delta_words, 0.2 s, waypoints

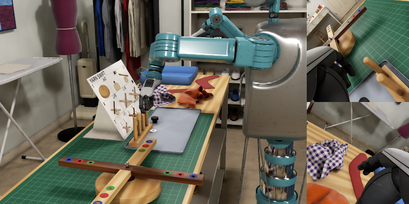R 216 348 1944, 0 100 0, -77 0 63, 96, tips 15 -12 123, 21 106 124, 4 106 125. L -40 496 1441, 0 100 0, 32 0 95, 29, tips 16 -16 107, 16 -77 107, 6 -44 74. Base. Camera 624, -1 30 95, 100 3 0

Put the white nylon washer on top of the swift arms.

R up 1 tipaway 0 L right 10 down 6 away 38 ccw 1 close 1t500500500i500500499m501500500 B500500500
